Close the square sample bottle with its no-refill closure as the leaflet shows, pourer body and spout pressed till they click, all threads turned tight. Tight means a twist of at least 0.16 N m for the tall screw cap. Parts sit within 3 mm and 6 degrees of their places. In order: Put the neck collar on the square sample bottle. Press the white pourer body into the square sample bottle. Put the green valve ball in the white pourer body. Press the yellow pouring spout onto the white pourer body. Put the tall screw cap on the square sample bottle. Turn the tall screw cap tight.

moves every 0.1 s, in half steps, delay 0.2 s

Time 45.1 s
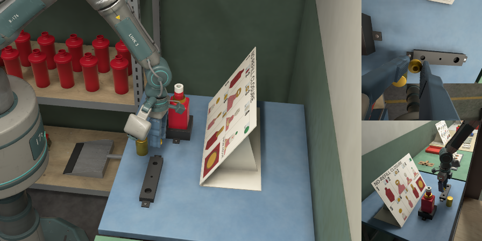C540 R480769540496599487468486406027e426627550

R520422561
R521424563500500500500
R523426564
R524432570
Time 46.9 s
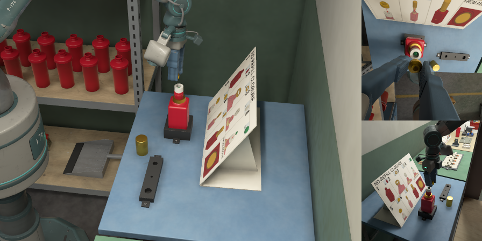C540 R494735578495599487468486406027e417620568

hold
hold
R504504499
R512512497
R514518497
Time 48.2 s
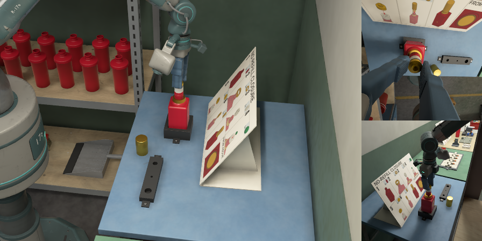C540 R497742577495599487468486406027e422624568

R497516499
hold
hold
R498504501
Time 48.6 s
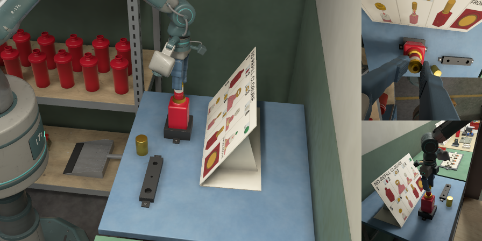C540 R497744577496599487468487406027e423625568

R498498501
R498492501
R497488499
hold
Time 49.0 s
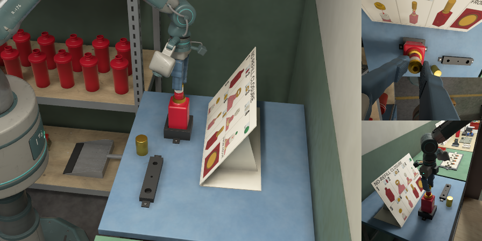C540 R497744577495599487468486406027e423625568

hold
hold
R498490501
hold
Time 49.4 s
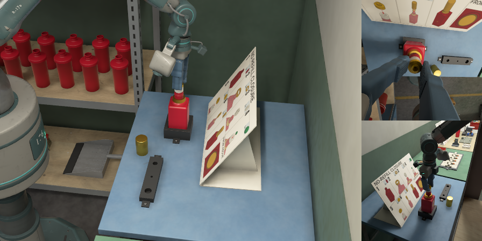C540 R497743577495599487468486406027e423625568

R497494499
R497498499502500499510
R497498499502500499509
hold
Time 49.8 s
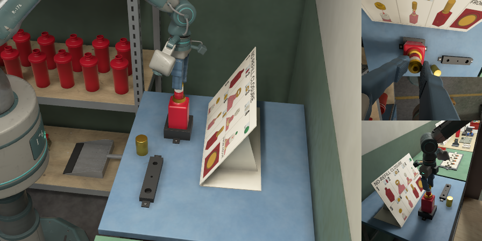C540 R497743577495599487468486406027e422625568

R499498498500500500500
hold
R497496499
R497494497
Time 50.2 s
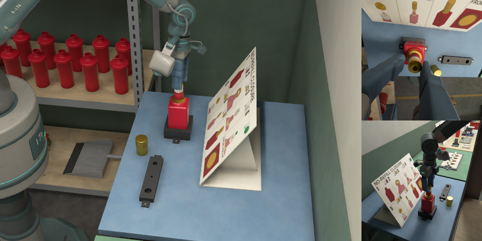C540 R497743577495599487468486406036e423625568

R497476497
R497452497500500500516
R488438492
R477442481502500499500
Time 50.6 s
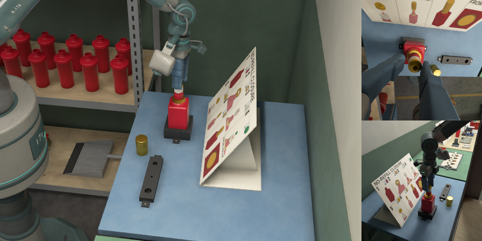C540 R497741577495599487468486406036e422624568

R459462462504500499500
R441490444504500499500
R430518437504500500500
R432540441506500500500
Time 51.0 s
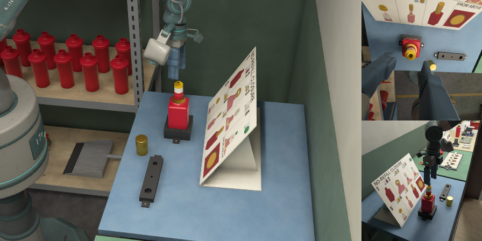C540 R493731573496599488468488406052e414616564

R441558446506500498500
R446568452506500498500
R450576459506500498500
R456580463506500498500
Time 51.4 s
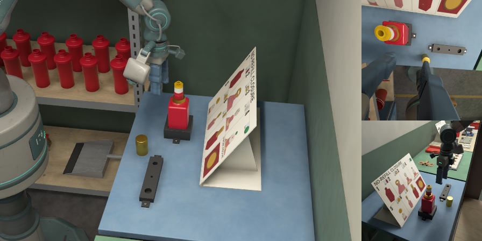C540 R479738560498600493467492406052e408611558

R462584467506500498500
R466586472506500498500
R473580478504500499500
R479568484502500499500
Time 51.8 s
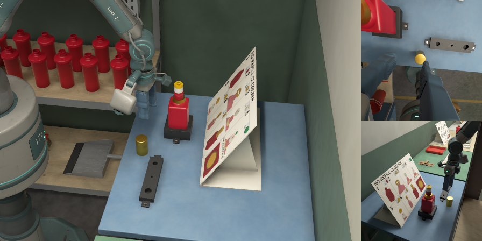C540 R470756552499600497468497405052e413615553

R485548488
R489532493501500497500
R492516496
hold
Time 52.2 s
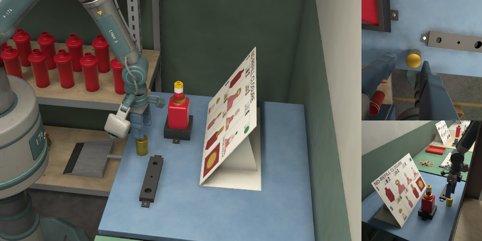C540 R466772548499600500467499405052e421622549

R498498501
hold
hold
hold
hold
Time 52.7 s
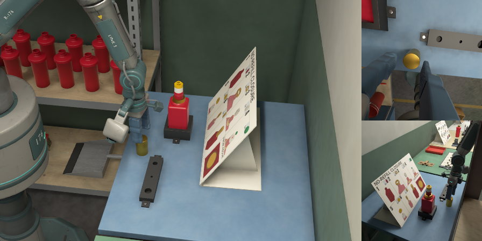C540 R465774547500600500467500405052e423623549

R499498503
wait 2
R498500501
R500512500
R501524502
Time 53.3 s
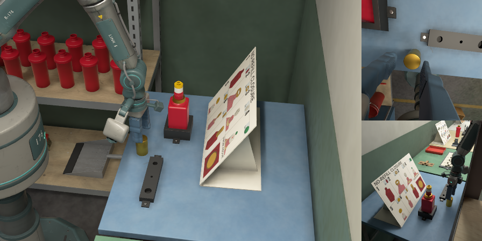C540 R465774548500600500467500405052e423623549

R499532503
R498534501500500500500
R498532501
R498526501500500500494
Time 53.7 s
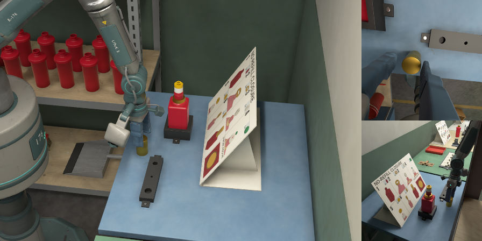C540 R465780548500600500467500405052e426627549

R499516504
R500506506
hold
hold
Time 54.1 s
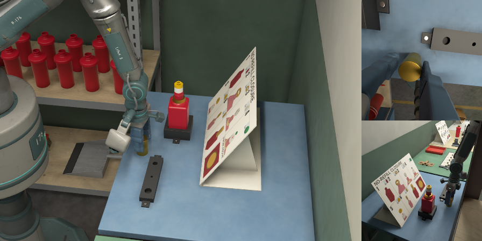C540 R466785549500600500467500405046e430631549

R498498501500500500485
hold
hold
hold
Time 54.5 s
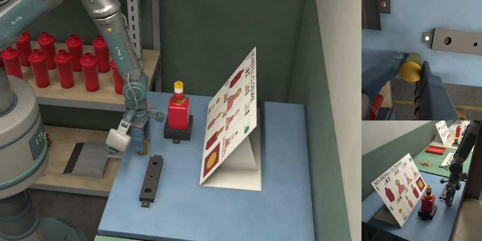C540 R466785549500600500467500406039e430632550

hold
R498498501500500500490
hold
hold
R500488500
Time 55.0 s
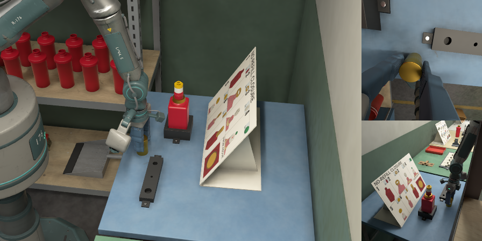C540 R466785549500600500467500406039e430632550

R500478500
R502462506
R506448513
R515428520
R524412526
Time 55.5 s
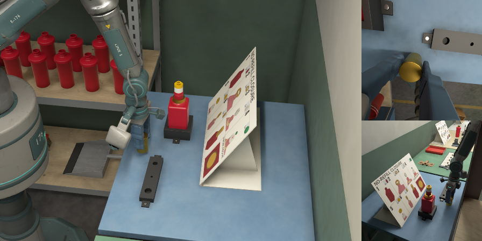C540 R466781549500600500467500406039e428629550

R528404531
R527406535
R530408536
R532410538
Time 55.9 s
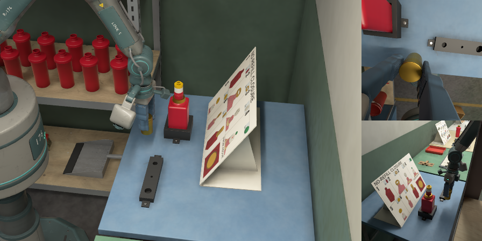C540 R471764555500600500467500405039e418619553

R533412539
R534412543
R539416546
R542424547
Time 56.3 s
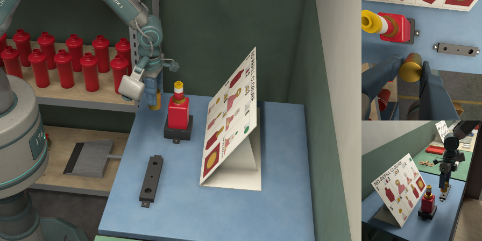C540 R478745563500600500467500405039e410612557

R539442546
R533462541
R526484531
R518498521
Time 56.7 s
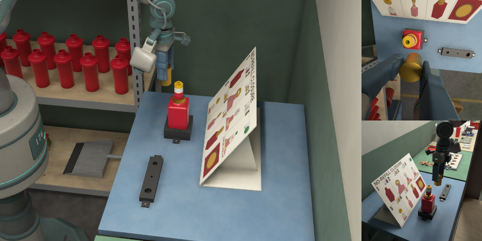C540 R487729573499600500467500405039e408611561

R508502510
hold
hold
hold
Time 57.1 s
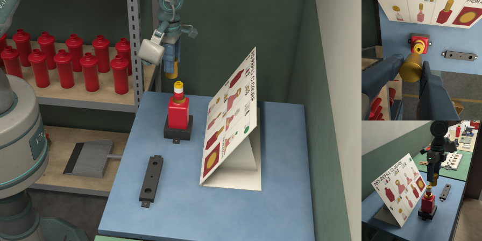C540 R491727579499600500468500405039e410613563

hold
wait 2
R499496496
hold
hold
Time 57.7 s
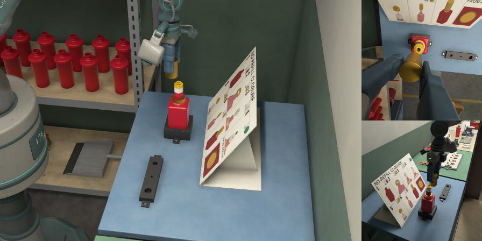C540 R491728579499600500468500405039e410613563

R497498499
hold
R503502497
R514506491
R521512488
R521514488
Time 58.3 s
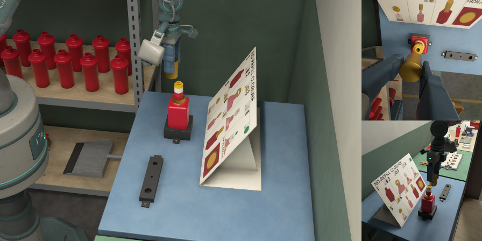C540 R492728578499600500468500405039e411613563

R514512493499502498500
R507508495
R501508497
R499510498
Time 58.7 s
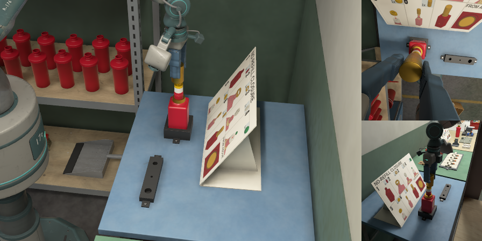C540 R496731576499600500467500406039e415617562

R497516499
R497520499
R497524499
R497526499
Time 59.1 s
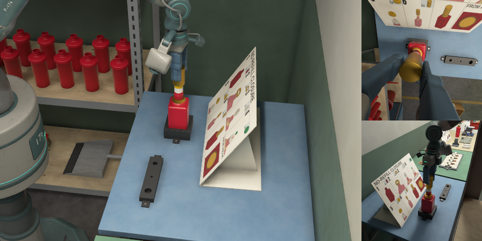C540 R497734576500600500467500406039e416618563

R498528501
R498526501
R497522499
R497516499
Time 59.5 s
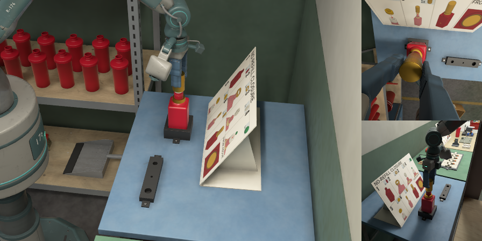C540 R497740576500600500467500406039e419620563

R497512499
R497510499
R497506499
R497504499
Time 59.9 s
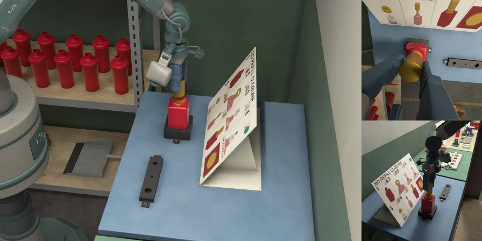C540 R497745576500600500467500406039e421622563

hold
hold
R494504502500518500500
R491504503500540500500
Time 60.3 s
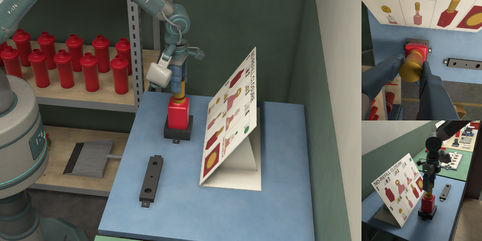C540 R497745576500600500467500406039e421622563

R488504507500570500500
R485504510500596500500
R486504515500608500500
R488504516500610500500
